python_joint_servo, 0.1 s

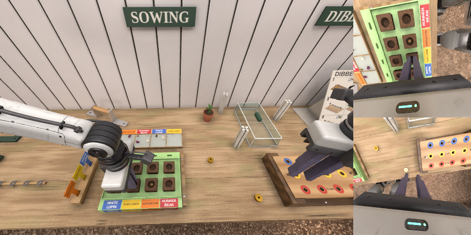R joints 99 85 -89 136 -83 96 67, 299 -330 195, 0 0 -100, -28 -96 0, 27. L joints 101 39 -122 129 80 -65 2, 319 150 63, 0 0 -100, -100 -3 0, 8. Torso joints 390. Base. Head 0 46. Camera 151 0 560, 69 0 -72, 0 -100 0
right.servo_j([1.720, 1.486, -1.562, 2.367, -1.450, 1.674, 1.167])
right.gripper.move(0.027)
left.servo_j([1.757, 0.676, -2.129, 2.253, 1.399, -1.136, 0.035])
left.gripper.move(0.008)
torso.move(0.390)
base.move(0.000, 0.000, 0.000)
head.move(-0.001, 0.802)

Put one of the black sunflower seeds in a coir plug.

left.gripper.move(0.024)
